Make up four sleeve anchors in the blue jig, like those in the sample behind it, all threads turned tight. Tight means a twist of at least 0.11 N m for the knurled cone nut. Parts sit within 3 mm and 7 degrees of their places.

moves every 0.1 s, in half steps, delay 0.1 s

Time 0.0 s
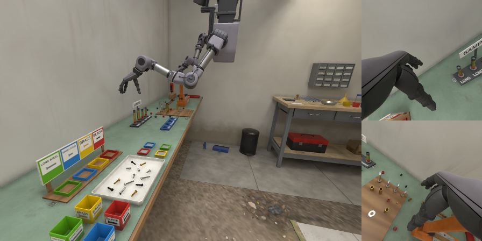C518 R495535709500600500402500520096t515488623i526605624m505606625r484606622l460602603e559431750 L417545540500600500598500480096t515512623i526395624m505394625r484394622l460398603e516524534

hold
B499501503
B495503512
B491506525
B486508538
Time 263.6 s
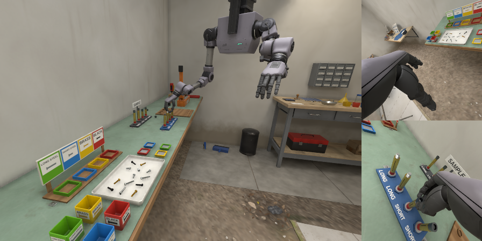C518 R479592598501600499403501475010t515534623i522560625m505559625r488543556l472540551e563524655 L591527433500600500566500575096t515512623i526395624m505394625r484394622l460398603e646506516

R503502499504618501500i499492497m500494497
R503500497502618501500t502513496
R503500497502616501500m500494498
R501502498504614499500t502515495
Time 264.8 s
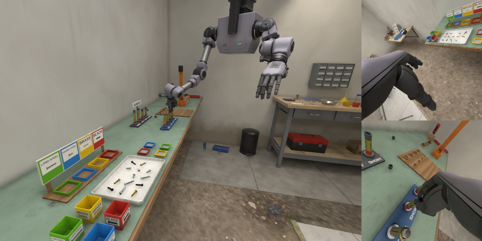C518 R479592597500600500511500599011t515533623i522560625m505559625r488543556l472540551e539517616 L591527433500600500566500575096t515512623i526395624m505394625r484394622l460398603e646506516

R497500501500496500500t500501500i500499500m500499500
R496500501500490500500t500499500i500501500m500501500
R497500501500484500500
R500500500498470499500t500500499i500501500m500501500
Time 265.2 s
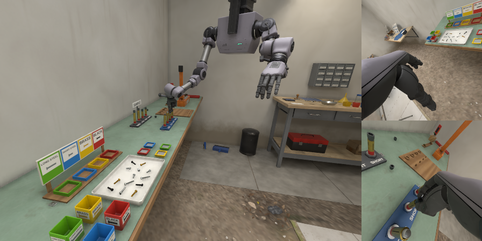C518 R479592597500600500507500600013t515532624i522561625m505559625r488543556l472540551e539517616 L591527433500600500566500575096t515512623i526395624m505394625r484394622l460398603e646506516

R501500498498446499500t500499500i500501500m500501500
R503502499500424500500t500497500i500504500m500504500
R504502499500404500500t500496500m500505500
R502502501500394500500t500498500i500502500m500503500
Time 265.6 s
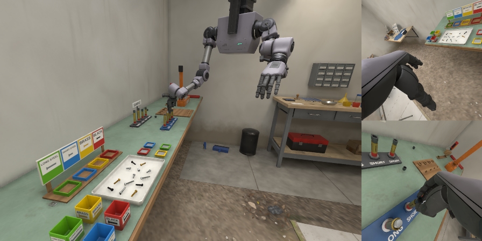C518 R479592597500600500470500595017t515530624i522563625m505561625r488543556l472540551e547520621 L591527433500600500566500575096t515512623i526395624m505394625r484394622l460398603e646506516

R501500503499388502500m500503500r500499503l500499502
R502500501497388501500i500501500r500499505l501498505
R501500503497388501500t500500501r500499505l501498506
R499500502497390501500t500499501r500499505l500499505
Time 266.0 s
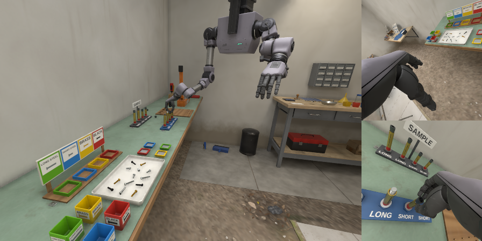C518 R479592597501600501410501543022t515528624i522565625m505566625r488542559l473539553e562524638 L591527433500600500566500575096t515512623i526395624m505394625r484394622l460398603e646506516

R499498502497390501500r500499505l500500503
R499498502497388501500r500499504l500500502
R497498501497394501500
R496498499498398499500
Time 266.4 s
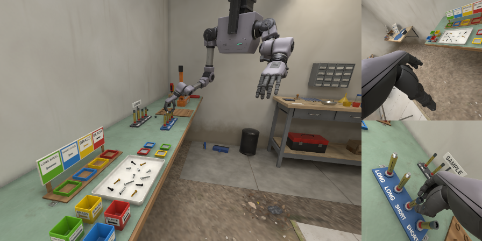C518 R479592598500600501407501463024t515527625i522566625m505566625r489541565l473538559e563524656 L591527433500600500566500575096t515512623i526395624m505394625r484394622l460398603e646506516

R498500499498398499500
R498500499499396497500
R498498499499394497500
R497496497497390497500
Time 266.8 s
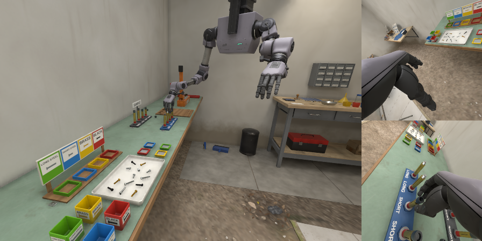C518 R479593598499600502459501409024t515527625i522566625m505566625r489540566l473538559e549520667 L591527433500600500566500575096t515512623i526395624m505394625r484394622l460398603e646506516

R497496497497388497500
R499496497499388497500
R499498497499386496500
R499498496499388496500
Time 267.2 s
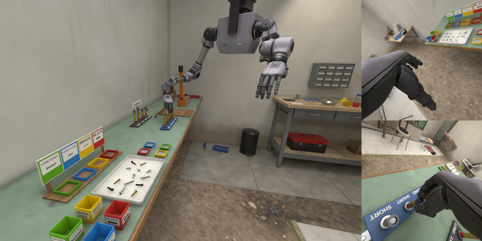C518 R479592598498600501539501408024t515527625i522566625m505566625r489540566l473538559e530517660 L591527433500600500566500575096t515512623i526395624m505394625r484394622l460398603e646506516

R499496496501386498500
R501496496501396498500
R501496496501434496500
R501496498503476497500
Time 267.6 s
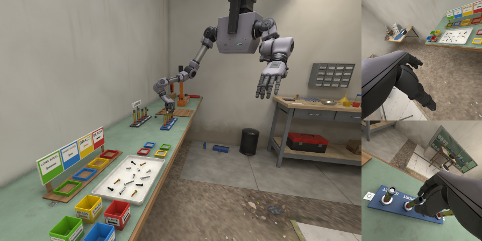C518 R478592597499600499594501466024t515527625i522566625m505566625r489540566l473538559e520513637 L591527433500600500566500575096t515512623i526395624m505394625r484394622l460398603e646506517

hold
hold
Rt500503500i500499500m500498500
Rt500506500i500496500m500495500
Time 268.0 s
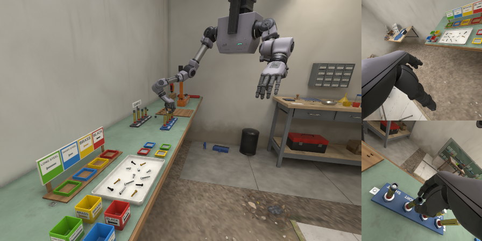C518 R479592597500600500597500476024t515527625i522566625m505566625r489540566l473538559e519512632 L591527433500600500566500575096t515512623i526395624m505394625r484394622l460398603e646506516

Rt500506500
Rt500505500i500496500m500495500
Rt501506498m500498499
Rt502515495i499493498m500495497r500500498l500500498
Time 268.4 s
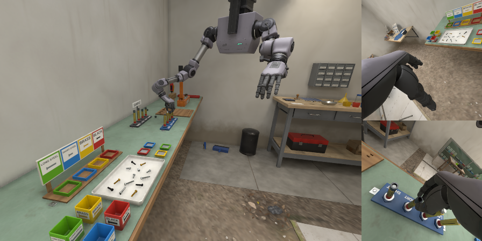C518 R479592597500600500597500476015t515532625i522563625m505561625r489540566l473538559e518512632 L591527433500600500566500575096t515512623i526395624m505394625r484394622l460398603e646506516

Rt502519492i499490496m500493496r500500497
R499500502500506500500t502516494m500494497l500500497
R499500502500514500500t502515495i499488496m500494498r500500497
R499500502500532500500t502512496i499489497m500495499r500500497l500500498
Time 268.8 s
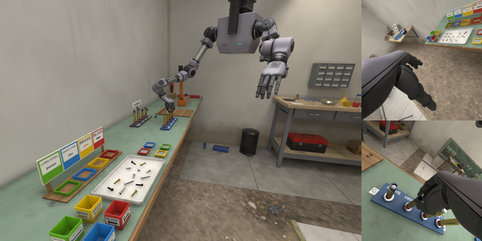C518 R479592597500600500597500474010t514536623i522564625m505559623r489540563l473538557e519512633 L591527433500600500566500575096t515512623i526395624m505394625r484394622l460398603e646506516

R497500501500552500500t502513496l500500498
R499502504499580502500t503514495m500495498r500500497l500500498
R499502504499602502500t503515495i499489497l500501498
R502502505500614500500t503516495r500501497l500501498
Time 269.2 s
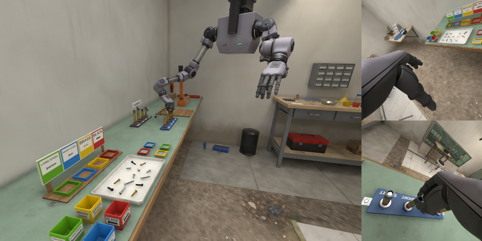C518 R478592597500600501580501440010t514535624i522563625m505558624r489540560l473538554e522515645 L591527433500600500566500575096t515512623i526395624m505394625r484394622l460398603e646506516

R501502503500618500500l500501498
R503502503497618501500t502515495m500496498r500501498
R503502503497618501500t502513496i499491497m500497499r500501499l500501499
R503502503499612502500t502512496i499492497m500498499r500501499l500501499
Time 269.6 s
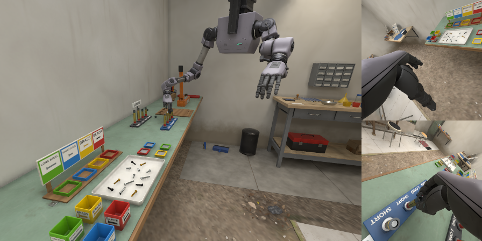C518 R478592598500600501508501400010t514535624i522563625m505558624r488541557l473539552e535517666 L591527433500600500566500575096t515512623i526395624m505394625r484394622l460398603e646506516

R502502501499606502500t503510497r500501499l500501499
R504502501499604504500
R504502499501604503500t502512496
R504502499501602503500t502513496i499491497m500497499
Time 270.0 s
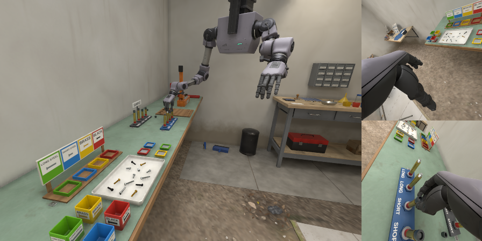C518 R479592598501600500433501426011t515535624i522563625m505558624r488543555l472540551e555522665 L591527433500600500566500575096t515512623i526395624m505394625r484394622l460398603e646506516

R503502497501608503500
R503502497501614503500t502514496i499490497m500496499
R501502496504614501500
R501502498504616501500
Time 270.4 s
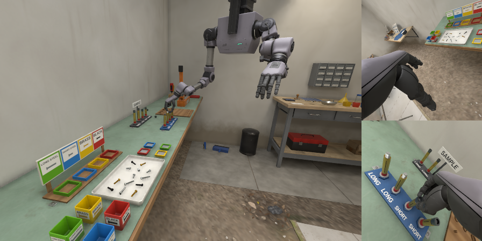C518 R479592598501600499400501495010t514535624i522562625m505558624r488543555l472540551e564524650 L591527433500600500566500575096t515512623i526395624m505394625r484394622l460398603e646506516

R501502496502616501500t503513496i499491498m500497499
R503502497502618501500t503512496i499492498m500498499
R501500498503618499500t503510497i499493498
R501500498503618499500t503509497i499494498m500499499
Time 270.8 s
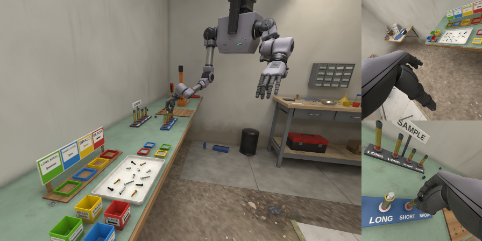C518 R479592597500600499431501572010t514535624i522562625m505558624r488543555l472540551e558523631 L591527433500600500566500575096t515512623i526395624m505394625r484394622l460398603e646506517

R501502498503616499500t502508498m500499500
R501500498503594499500
R500498500503550497500t502511497i499492498m500498500
Rm500498499
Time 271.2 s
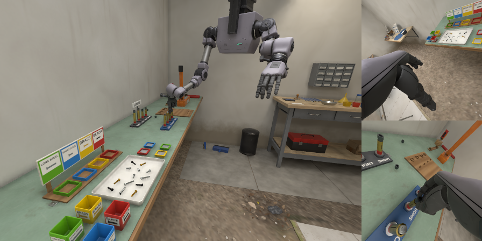C518 R479592597499600499505501600011t514534624i522562625m505559624r488543555l472540551e541517617 L591527433500600500566500575096t515512623i526395624m505394625r484394622l460398603e646506516

Rt502510497i499493498
R500500500500500500500t502509497i499494498
Rt501505499i500497499m500499500
R497502501500496500500t500501500i500499500m500499500
R497502501500492500500t500499500i500501500m500501500
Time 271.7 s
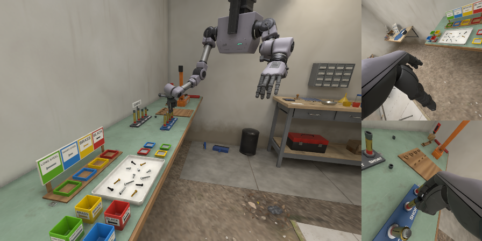C518 R479592597500600500511500599011t514534624i522563625m505559624r488543555l472540551e539517616 L591527433500600500566500575096t515512623i526395624m505394625r484394622l460398603e646506516

R497502501500484500500
R500502500500468500500t500499500i500501500m500502500
R500500500500446500500i500501500m500502500
R502500501500426500500t500496500i500504500m500505500
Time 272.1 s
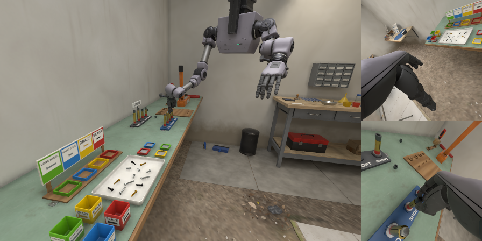C518 R479592597500600500497500600015t514532624i522564626m505560624r488543555l472540551e541518617 L591527433500600500566500575096t515512623i526395624m505394625r484394622l460398603e646506516

R502502501500406500500t501495500m500505501r500498505l500498504
R504502501500392500500i500502500r500499505l500499504
R504500501499388502500i500499500m500502501r500499505l500499505
R502500501497388501500m500501500r500499506l500499505
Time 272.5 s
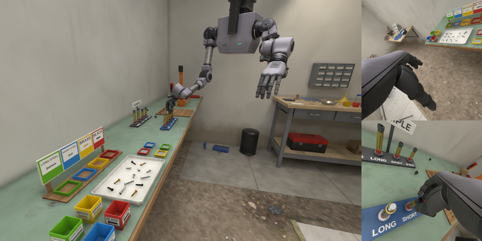C518 R479593597501600501435500576023t515528625i522568626m505565625r488541559l473539554e555523628 L591527433500600500566500575096t515512623i526395624m505394625r484394622l460398603e646506516

R499500502497386501500
R499500502497388501500r500499504l500499503
R499498502498388499500
R499498502498388499500
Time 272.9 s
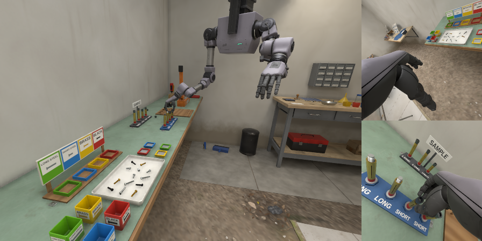C518 R479593597501600501400501504024t515527625i522566626m505566625r489540565l473538559e564524647 L591527433500600500566500575096t515512623i526395624m505394625r484394622l460398603e646506516

R497498501496396501500
R497500501496398499500
R497500501498398499500
R498498499498398499500
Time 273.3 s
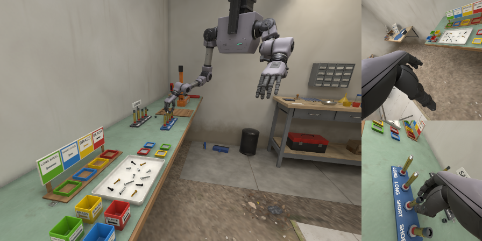C518 R479593598500600501428501431024t515527625i522566626m505566625r489540566l473537560e557522663 L591527433500600500566500575096t515512623i526395624m505394625r484394622l460398603e646506516

R499498497499392497500
R498496499499390496500
R496496499498386495500
R497496497497386497500
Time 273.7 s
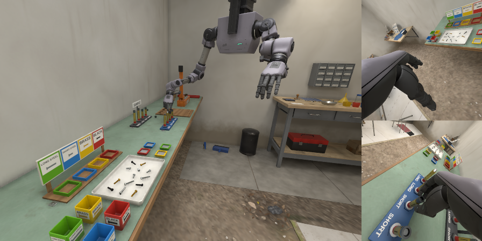C518 R479593598499600502498502400024t515527625i522566626m505566625r489540566l473537560e539518667 L591527433500600500566500575096t515512623i526395624m505394625r484394622l460398603e646506516

R499496496499388497500
R499498496499386496500
R499498497501386496500
R499496497501396496500
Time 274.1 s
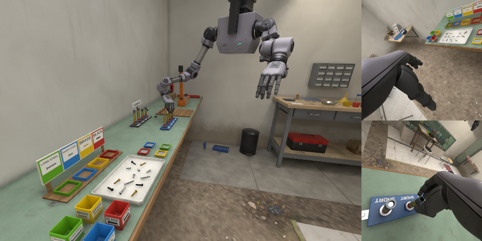C518 R479593598499600500573501432024t515527625i522566626m505566625r489540566l473537560e523515649 L591527433500600500566500575096t515512623i526395624m505394625r484394622l460398603e646506516

R503496497501434496500
R501494496503474497500
R501498503503496499500
hold
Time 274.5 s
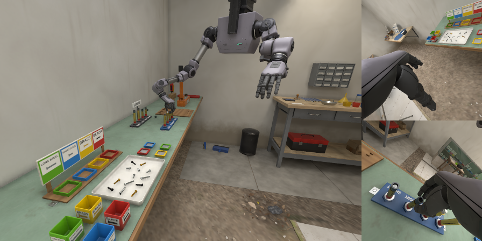C518 R479592597500600500597500476024t515527625i522566626m505566625r489540566l473537560e519512633 L591527433500600500566500575096t515512623i526395624m505394625r484394622l460398603e646506516

hold
Rt500502500i500497500m500499500
Rt500506500i499494500m500495500
Ri499494500
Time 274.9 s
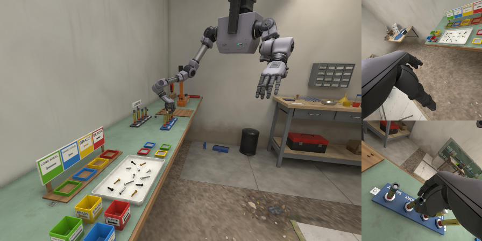C518 R479592598500600500597500476022t515528625i522565626m505565625r489540566l473537560e519512633 L591527433500600500566500575096t515512623i526395624m505394625r484394622l460398603e646506516

Rt500505500m500495500
Rt500507498i500496499m500498499r500500499l500500499
Rt501512496i499493498m500496498r500500497l500500497
Rt501512496i499493497
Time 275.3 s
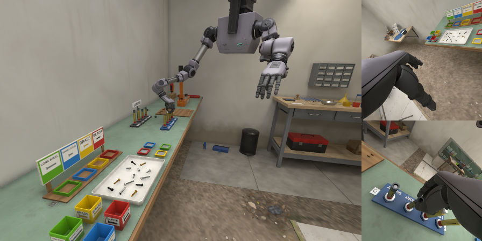C518 R479592598500600500597500475013t515533624i522561626m505561625r489540565l473537559e519512633 L591527433500600500566500575096t515512623i526395624m505394625r484394622l460398603e646506516

R499500497500506500500i499492497m500495498r500500497l500500497
R498500493500514500500t501509497r500500497l500500498
R497500497502530501500l500500498
R498500499500550500500t502510497r500500497l500500498
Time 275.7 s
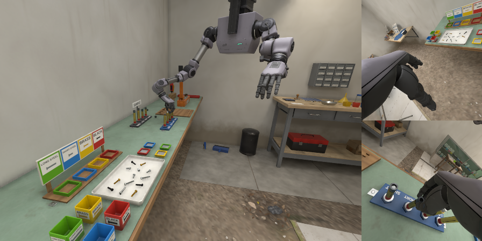C518 R479592597500600500596500471012t514534624i522560625m505561625r489540562l473537556e519512634 L591527433500600500566500575096t515512623i526395624m505394625r484394622l460398603e646506516

R499500504499580502500t503512497m500495498l500501498
R501502504499604502500t503513496r500501497l500501498
R502502505500614500500t503515496i499492498m500494498l500501498
R501500503498616499500t503515495r500501498
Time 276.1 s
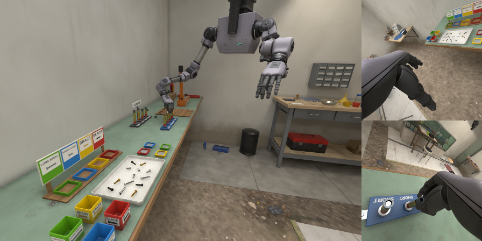C518 R478592597500600502558501418011t514534624i522560625m505560625r488540558l473538553e524516651 L591527433500600500566500575096t515512623i526395624m505394625r484394622l460398603e646506516

R501502503497616501500t503514496r500501499l500501499
R503502503499618502500t503512497i499492498m500495498r500501499
R504502501499612502500t503510497i499493498m500496498r500501499l500501499
R504502501499608504500t502508498i500495498m500497499r500501499l500501499
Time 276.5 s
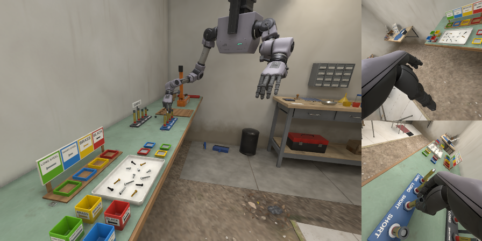C518 R478592598501600501476502403011t515534624i522560626m505560625r488542556l472539552e540518667 L591527433500600500566500575096t515512623i526395624m505394625r484394622l460398603e646506516

R504502501499606504500t502506498i500496498m500499499r500501500
R504502499501602503500t502505499i500496499m500499500r500500501l500500501
R504502499501600503500r500500502
R503502499501604503500t502509498i500494499m500497499
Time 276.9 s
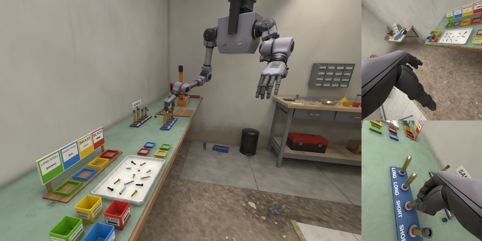C518 R479592598501600500415501447012t515533624i522560626m505561625r488542557l472540551e558523662 L591527433500600500566500575096t515512623i526395624m505394625r484394622l460398603e646506516

R503502499503606503500r500501500
R503502497504614501500t502507498i500496498m500498499r500500499
R503502497502616501500t501505499m500499500r500499500
R503502499502616501500t501504499i500497499r500499501l500499501
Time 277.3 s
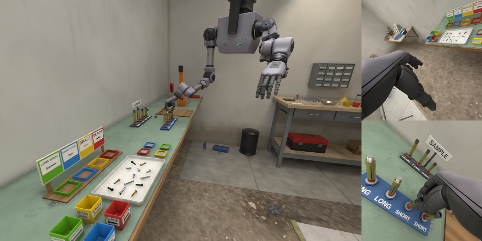C518 R479593598501600499403501525012t515533625i522560625m505560625r488543557l472540552e564524646 L591527433500600500566500575096t515512623i526395624m505394625r484394622l460398603e646506516

R503500499504616501500t501505498i500496499r500499502l500499502
R501500496504618499500t502506498m500498499
R501500496503620499500
R501500498503618499500t502508498i500495499m500497499r500500499l500501499
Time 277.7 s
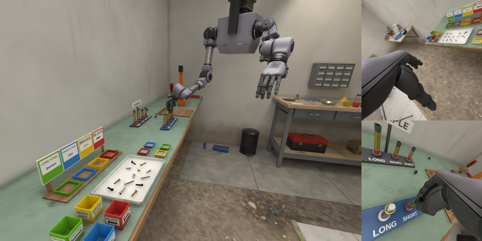C518 R479593597500600499455501590012t515533624i522560625m505561625r488542559l473539554e554522627 L591527433500600500566500575096t515512623i526395624m505394625r484394622l460398603e646506517

R501500498503600499500t502511497i499493498m500496498r500501498l500501498
R501498498503556499500t502512497
Rt502511497r500501498
Rt502510497l500500499
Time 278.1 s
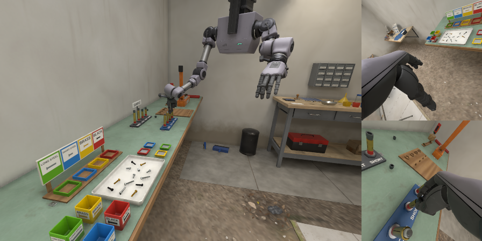C518 R479593597499600500511500599011t515534624i522560626m505560625r488542557l472540552e539517616 L591527433500600500566500575096t515512623i526395624m505394625r484394622l460398603e646506516

Rt502508498i500494498m500497499
Rt501505499i500496499m500498499
R497500501501496498500t500501500i500499500m500499500
R496500501499492497500t500500499i500501500m500501500r500500501l500500501
R497500501498484499500t500500499
